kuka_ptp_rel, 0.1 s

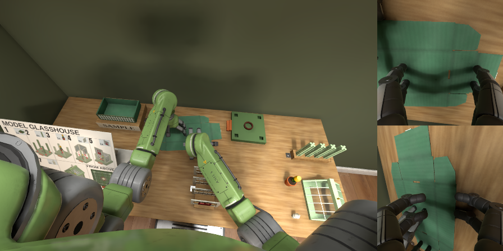R joints -39 -25 44 78 141 90 4, 438 28 795, 42 7 -90, -89 -16 -43, 49, tips 18 -32 130, 18 33 132, -18 34 132, -18 -32 131. L joints -6 -13 53 56 39 -118 -34, 485 156 794, 1 0 -100, -18 98 0, 126, tips 18 74 147, 18 -74 147, -18 -74 147, -18 74 147. Torso joints 730. Base. Head 8 60. Camera 93 9 1560, 50 7 -87, 14 -99 0

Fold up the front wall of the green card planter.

R: GRIP(34.2)
L: GRIP(116.7)
